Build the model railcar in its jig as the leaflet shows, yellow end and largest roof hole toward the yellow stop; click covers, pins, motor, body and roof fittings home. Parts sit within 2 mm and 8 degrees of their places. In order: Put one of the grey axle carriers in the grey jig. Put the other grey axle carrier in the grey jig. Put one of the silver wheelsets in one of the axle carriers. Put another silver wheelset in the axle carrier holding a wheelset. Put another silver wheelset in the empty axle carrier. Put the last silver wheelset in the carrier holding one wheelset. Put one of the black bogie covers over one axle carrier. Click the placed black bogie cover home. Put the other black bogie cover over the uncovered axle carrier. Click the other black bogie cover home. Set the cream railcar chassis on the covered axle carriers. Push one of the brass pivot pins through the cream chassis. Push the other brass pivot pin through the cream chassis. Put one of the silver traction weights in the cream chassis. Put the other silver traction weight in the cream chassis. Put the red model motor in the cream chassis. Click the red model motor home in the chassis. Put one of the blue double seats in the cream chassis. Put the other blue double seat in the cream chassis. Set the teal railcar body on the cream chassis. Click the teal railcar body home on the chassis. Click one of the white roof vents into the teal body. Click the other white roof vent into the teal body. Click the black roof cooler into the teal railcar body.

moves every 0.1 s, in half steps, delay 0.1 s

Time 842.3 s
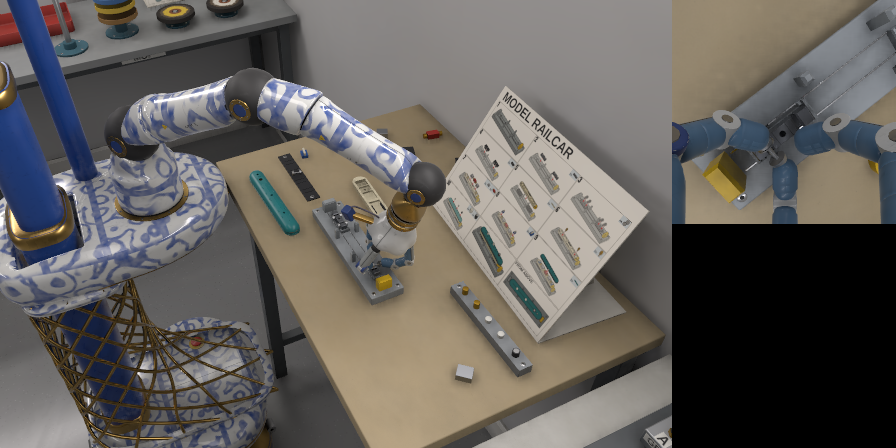C542 R507727471469592523566503575021t500480632i514508631m484510633e457645490

R499504498
hold
R496500497
R495500498
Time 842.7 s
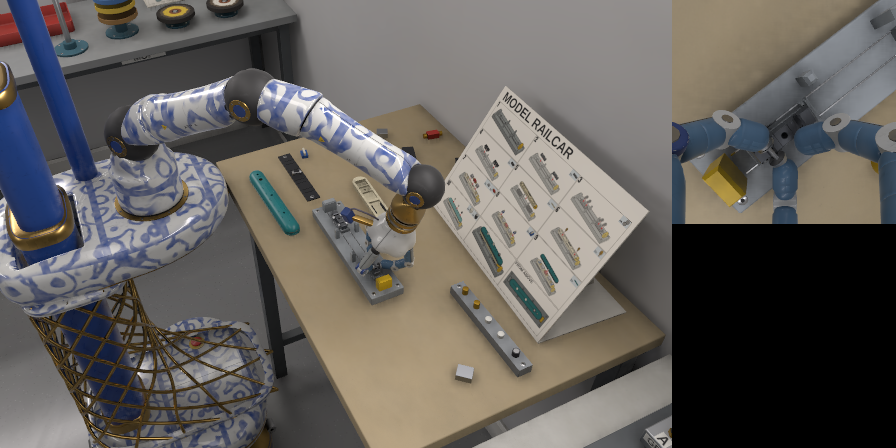C542 R507728471469592523566503575021t500480632i514508631m484510633e456645490

R496502497504500491500
R497506499508500482500
R497506499510500476500
R497508499510500476500
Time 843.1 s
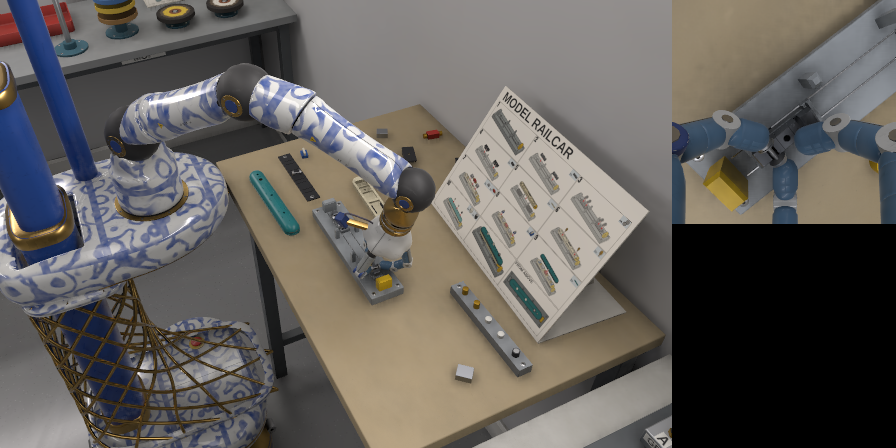C542 R506729471477594526566495575021t500480632i514508631m484510633e454642488

R499508498508502482500
R499506498507502487500
R500504500
hold
